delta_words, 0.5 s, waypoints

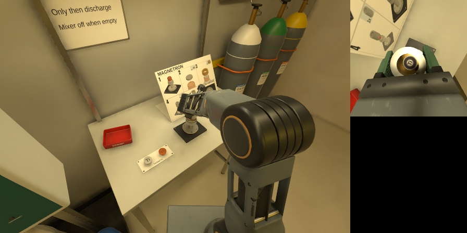R 90 488 545, 22 72 66, 93 5 -36, 59. Base. Head 1 44. Camera 637, 0 70 71, 100 0 0

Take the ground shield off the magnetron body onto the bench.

R right 10 up 43 away 6 cw 1 tipright 3 close 14 B500500500
